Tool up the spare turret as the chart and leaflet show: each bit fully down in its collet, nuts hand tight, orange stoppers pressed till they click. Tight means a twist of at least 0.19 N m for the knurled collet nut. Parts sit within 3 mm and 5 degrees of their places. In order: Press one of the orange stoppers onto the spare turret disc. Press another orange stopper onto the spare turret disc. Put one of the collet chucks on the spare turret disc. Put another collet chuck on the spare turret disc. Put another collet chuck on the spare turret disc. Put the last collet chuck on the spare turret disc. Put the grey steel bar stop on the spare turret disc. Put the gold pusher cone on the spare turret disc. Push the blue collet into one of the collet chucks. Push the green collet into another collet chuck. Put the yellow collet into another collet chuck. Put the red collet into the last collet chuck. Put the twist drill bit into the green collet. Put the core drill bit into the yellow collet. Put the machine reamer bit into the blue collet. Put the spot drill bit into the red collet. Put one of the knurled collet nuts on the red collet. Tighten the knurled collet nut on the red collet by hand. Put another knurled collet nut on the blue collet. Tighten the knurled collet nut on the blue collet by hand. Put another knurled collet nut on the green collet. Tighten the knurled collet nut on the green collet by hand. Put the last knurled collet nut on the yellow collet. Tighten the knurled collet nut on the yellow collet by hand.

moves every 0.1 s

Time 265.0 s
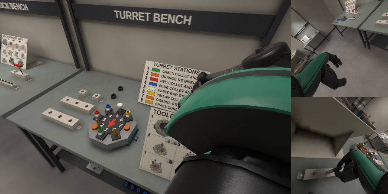C538 R553635379499600501419500441002t515533624i516557626m507544567r491540559l479540553e577539331 L348556222500600500578500438044t515483625i524424625m506424625r490459566l478461559e410533137 E449538

R479466504m500500497r500501498l500501498
R468464506500502500500
R462464507499505499500
R460465508499506500500m500501498r499501499l500501499
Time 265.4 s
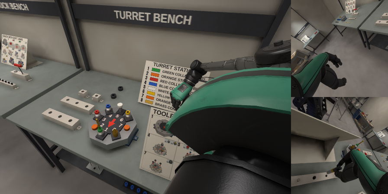C538 R539620382499600500417500445002t515533624i516557626m507544565r491541558l479541552e581535328 L348556222500600500578500438044t515483625i524424625m506424625r490459566l478461559e410533137 E449538

R460466508500505500500
R458468508500504500500
R456471508500504500500r500501499
R453475509500504501500
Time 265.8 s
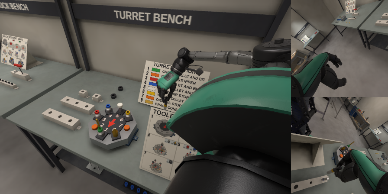C538 R522607385500600500413500450003t515533624i516557626m507545563r490542557l478541551e579535330 L348556222500600500578500438044t515483625i524424625m506424625r490459566l478461559e410533137 E449538

R451479509500505501500
R450485509500505500500
R449491510500505500500r500501499
R448498510500505500500
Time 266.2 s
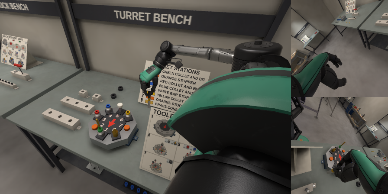C538 R501602389500600500410499456003t515533624i516557626m507545563r490542556l478541551e570538336 L348556222500600500578500438044t515483625i524424625m506424625r490459566l478461559e410533137 E449538

R448505510500505500500
R450510509501505500500e466507515
R452513509501505500500e464506513
R460515507501504500500e468506510
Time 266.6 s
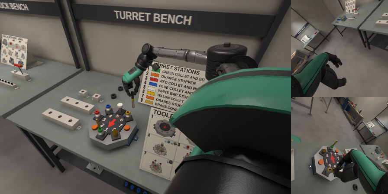C538 R482606392500600499408500462003t515533624i516557626m507545563r490543556l478541551e555542342 L348556222500600500578500438044t515483625i524424625m506424625r490459566l478461559e410533137 E449538

R473518504
R486515503
R495506501
hold
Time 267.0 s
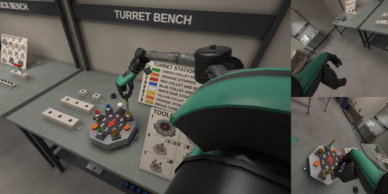C538 R475611394500600500407500464003t515533624i516557626m507545563r490543556l478541551e548544344 L348556222500600500578500438044t515483625i524424625m506424625r490459566l478461559e410533137 E449538

hold
hold
R500500500
hold
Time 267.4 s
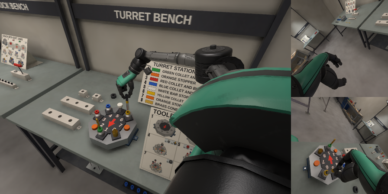C538 R475611394500600500407500464003t515533624i516557626m507545563r490543556l478541551e548544344 L348556222500600500578500438044t515483625i524424625m506424625r490459566l478461559e410533137 E449538

hold
hold
R500500499
R499503499
R499505500
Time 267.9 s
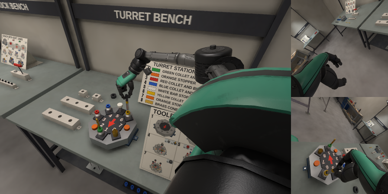C538 R474611394500600500407500464003t515533624i516557626m507545563r490543556l478541551e548544344 L348556222500600500578500438044t515483625i524424625m506424625r490459566l478461559e410533137 E449538

R498505500
R498505500
R499504500
R500503500t503512496
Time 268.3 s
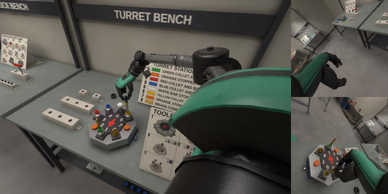C538 R474614394500600500407500464003t515533624i516557626m507545563r490543556l478541551e547545344 L348556222500600500578500438044t515483625i524424625m506424625r490459566l478461559e410533137 E449538

R500502500
R500502500
R500502500
R500502500
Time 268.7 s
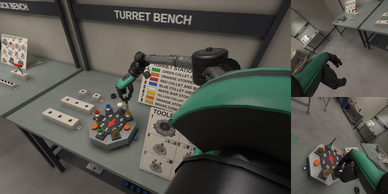C538 R474615394500600500407500464003t516533624i516557626m507545563r490543556l478541551e546545344 L348556222500600500578500438044t515483625i524424625m506424625r490459566l478461559e410533137 E449538

hold
R500501499
R500503499
R500505500
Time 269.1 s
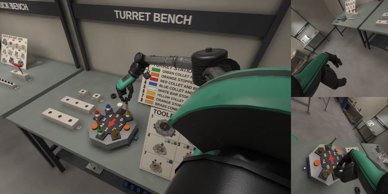C538 R474616394500600500407500464003t516533624i516557626m507545563r490543556l478541551e546546344 L348556222500600500578500438044t515483625i524424625m506424625r490459566l478461559e410533137 E449538

R500505500
R500505500
R500505500
R500505500
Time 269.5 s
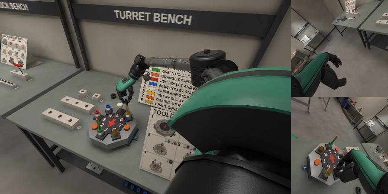C538 R474618394500600500407500464003t516533624i516557626m507545563r490543556l478541551e545547344 L348556222500600500578500438044t515483625i524424625m506424625r490459566l478461559e410533137 E449538

R501505499
R501505499
R500505500
R500505500
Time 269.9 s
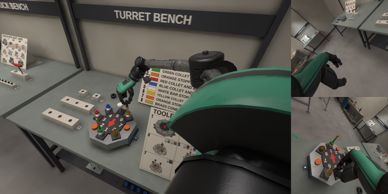C538 R474621394500600500407500464003t516533624i516557626m507545563r490543556l478541551e545548344 L348556222500600500578500438044t515483625i524424625m506424625r490459566l478461559e410533137 E449538

R500505500
R500505500
R500505500
R500505500
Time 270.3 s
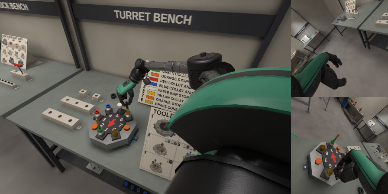C538 R474624394500600500407500463003t516533624i516557626m507545563r490543556l478541551e544549344 L348556222500600500578500438044t515483625i524424625m506424625r490459566l478461559e410533137 E449538

R500505500t500512496
R500505500
R500505500
R500504499
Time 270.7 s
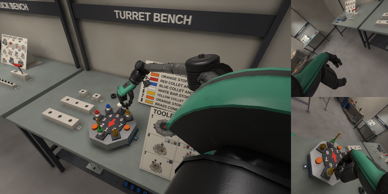C538 R474626394500600500407500464003t515533624i516557626m507545563r490543556l478541551e543550344 L348556222500600500578500438044t515483625i524424625m506424625r490459566l478461559e410533137 E449538

R500503499
R500499500
hold
hold
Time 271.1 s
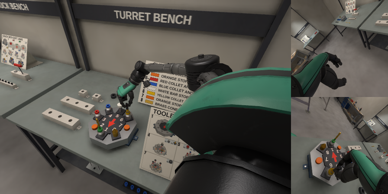C538 R474626394500600500407500464003t515533624i516556626m507545563r490543556l478541551e543550344 L348556222500600500578500438044t515483625i524424625m506424625r490459566l478461559e410533137 E449538

R500500500
hold
hold
Rt502510497i502490496
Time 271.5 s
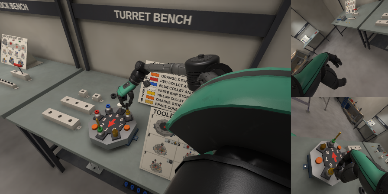C538 R474626394500600500407500464003t515533624i516556626m507545563r490543556l478541551e543550344 L348556222500600500578500438044t515483625i524424625m506424625r490459566l478461559e410533137 E449538

Rt501504499i501496499
Rt500499500i500501500
hold
Rt500498500i500502500
Rt500498500i500502500
Rt500495500i499506500m500500501r500500501l500500501
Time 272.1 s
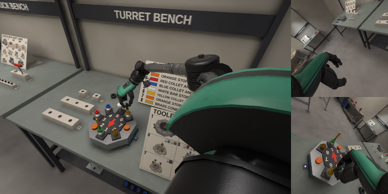C538 R474626394500600500407500464006t515531624i516559626m507545563r490543556l478541551e543550344 L348556222500600500578500438044t515483625i524424625m506424625r490459566l478461559e410533137 E449538

Rt500491500i499511500m500500502r500500503l500500503
Rm500499507r500499504l500499503
Rt500496500m500499505r500498507l501498505
Rt500501500m500498505r500499504l500499503
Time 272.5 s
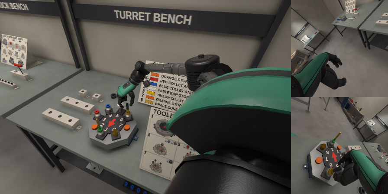C538 R474626394500600500407500464020t515522624i515569626m507544569r490541560l478540555e543550344 L348556222500600500578500438044t515483625i524424625m506424625r490459566l478461559e410533137 E449538

Rm500499504r500501503l500500503
R500499500t500501500r500500502l500500502
R500489500r500499503
R500476500m499501502l500500501
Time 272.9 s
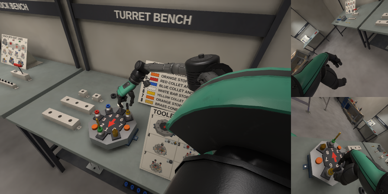C538 R474625394500600500407500464018t515524624i515570626m507542572r490541564l478540558e543550344 L348556222500600500578500438044t515483625i524424625m506424625r490459566l478461559e410533137 E449538

R503463500500501500500l500500501
R508456500500503500500
R521459499500504500500
R535470498500505500500l501499501
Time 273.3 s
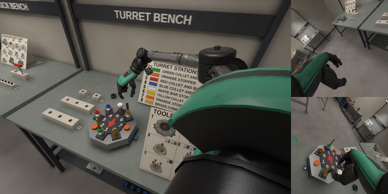C538 R478608394500600500406500467018t515524624i515570626m506543574r490540566l478540559e552543343 L348556222500600500578500438044t515483625i524424625m506424625r490459566l478461559e410533137 E449538

R546490497499507500500
R551508497499508500500
R550520497499508500500
R548525497500507500500
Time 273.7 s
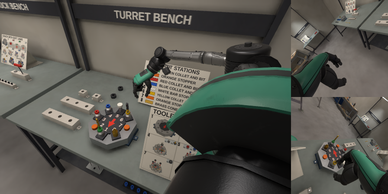C538 R495608393500600500403500476018t515524624i515570626m506543574r490540566l479539560e568540337 L348556222500600500578500438044t515483625i524424625m506424625r490459566l478461559e410533137 E449538

R546528497500507500500
R545529497500507500500
R543530498500506500500
R541531498500505500500
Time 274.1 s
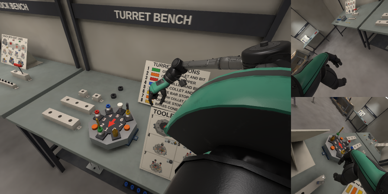C538 R516621391500600500401500487018t515524624i515570626m506543574r490540566l479539560e576537332 L348556222500600500578500438044t515483625i524424625m506424625r490459566l478461559e410533137 E449538

R531528498
R520523499
R508514500
R503505500
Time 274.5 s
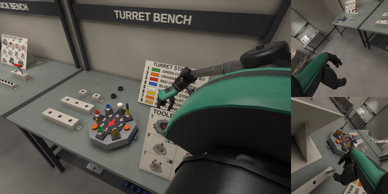C538 R525631391499600500401499489018t515524624i515570626m506543574r490540566l479539560e576538332 L348556222500600500578500438044t515483625i524424625m506424625r490459566l478461559e410533137 E449538

hold
hold
hold
hold
hold
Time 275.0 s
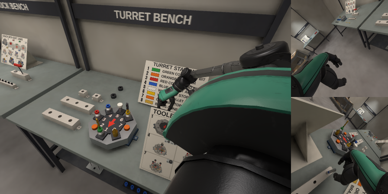C538 R526631391500600500401500489018t515524624i515570626m506543574r490540566l479539560e576538332 L348556222500600500578500438044t515483625i524424625m506424625r490459566l478461559e410533137 E449538

R499509501
R499517501500500501500
R499520500
R500517501
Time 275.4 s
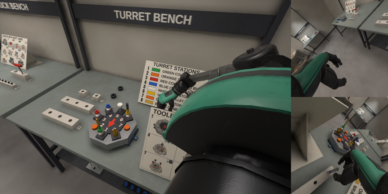C538 R525638391499600500401499489018t515524624i515570626m506543574r490540566l479539560e573541334 L348556222500600500578500438044t515483625i524424625m506424625r490459566l478461559e410533137 E449538

R500515500
R500512500
R501507500
R500503499
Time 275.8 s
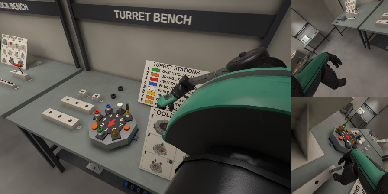C538 R525642391499600500401499489018t515524624i515570626m506543574r490540566l479539560e571544335 L348556222500600500578500438044t515483625i524424625m506424625r490459566l478461559e410533137 E449538

hold
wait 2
Rt500504500i500493499
hold
Rt500504500
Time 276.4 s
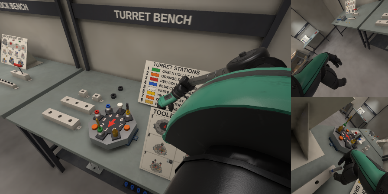C538 R525642391499600500401499489014t515526624i515566625m506543574r490540566l479539560e571544335 L348556222500600500578500438044t515483625i524424625m506424625r490459566l478461559e410533137 E449538

Rt500504500i500496500
Ri500497500
Rt499503500i500497500
Rt499504500i500496500
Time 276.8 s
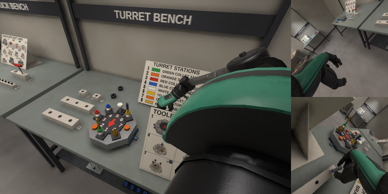C538 R525642391499600500401499489008t515530624i516562625m506543574r490540566l479539560e571544335 L348556222500600500578500438044t515483625i524424625m506424625r490459566l478461559e410533137 E449538

Ri500496500
Rt500504500i500496500
Rt500504500i500496500
Rt500504500
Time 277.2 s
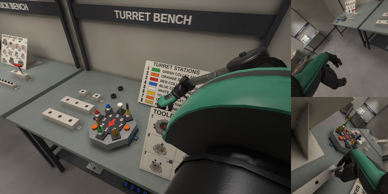C538 R525642391499600500401499489003t515533624i516558625m506543574r490540566l479539560e571544335 L348556222500600500578500438044t515483625i524424625m506424625r490459566l478461559e410533137 E449538

Rt501503499i501496499
Rt501508497i501491496m500500498r500500498l500500498
Rt501512496i502487495m500500497r500500497
R500494501t501512496i502489496l501500497
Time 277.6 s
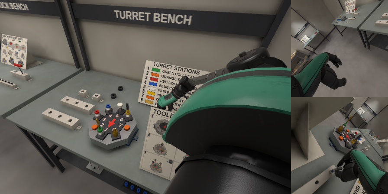C538 R525642391499600500401499489001t515534624i516556625m506544572r490540564l479539558e571544335 L348556222500600500578500438044t515483625i524424625m506424625r490459566l478461559e410533137 E449538

R500484501t501513496i502489496m500500497r500500497
R498476499m500500497r500500497l501501497
R496472497500501500500m500500497
R485473493500502500500m500500497r500500497l500500498
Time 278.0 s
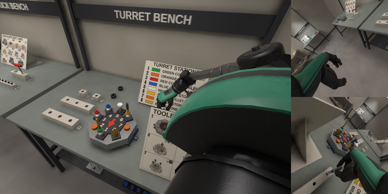C538 R524632391499600500401499490000t515535624i516556625m506544569r490540561l479540555e575539333 L348556222500600500578500438044t515483625i524424625m506424625r490459566l478461559e410533137 E449538

R470476487500504500500m500500497l500500498
R457480481500506500500t502512496m500500497r500501497l500500498
R452482479500509500500
R450484478500510500500m500500497l500501498
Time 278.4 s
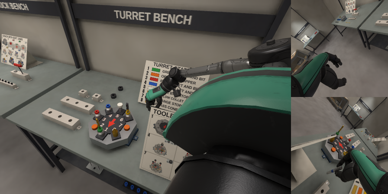C538 R507624383500600500400500500000t515535624i516556625m506544565r491541558l479540553e578536330 L348556222500600500578500438044t515483625i524424625m506424625r490459566l478461559e410533137 E449538

R449485479500509501500r499501498
R448485484499509501500
R447484491499509500500m500501499r499501499l500501499
R447484500500509500500
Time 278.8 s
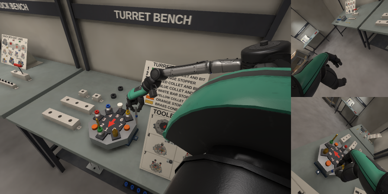C538 R485618377499600500401500512001t515535624i516556625m506545563r490542556l478541551e575537333 L348556222500600500578500438044t515483625i524424625m506424625r490459566l478461559e410533137 E449538

R448483510500510500500
R451483519500510500500e467511518
R454484527500509500500e461509518
R457484534501509500500e457507517
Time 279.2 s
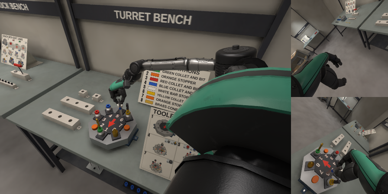C538 R467612384499600499403500524001t515535624i516556625m506545563r490542556l478541551e561543340 L348556222500600500578500438044t515483625i524424625m506424625r490459566l478461559e410533137 E449538

R461488537501509500500e456508514
R463488539501510500500e454506511
R464491539500510500500e450505508
R469496534500508500500
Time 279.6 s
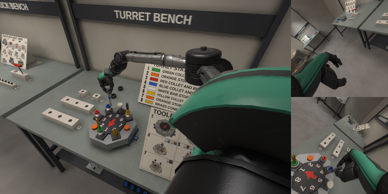C538 R451607400500600499407500537001t515535624i516556625m506545563r490542556l478541551e541545345 L348556222500600500578500438044t515483625i524424625m506424625r490459566l478461559e410533137 E449538

R477504526501505500500
R487506516
R496505507
hold
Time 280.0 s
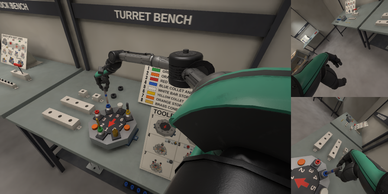C538 R444609407500600499409500541001t515535624i516556625m506545563r490542556l478541551e529547345 L348556222500600500578500438044t515483625i524424625m506424625r490459566l478461559e410533137 E449538

hold
hold
hold
hold
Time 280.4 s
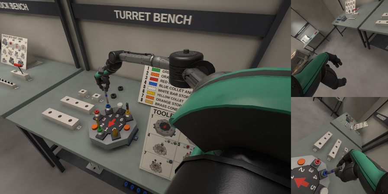C538 R444609407500600500409500541001t515535624i516556625m506545563r490542556l478541551e529547345 L348556222500600500578500438044t515483625i524424625m506424625r490459566l478461559e410533137 E449538

R500501500
R500503500
R500504499t503512496r500501499
R499505499
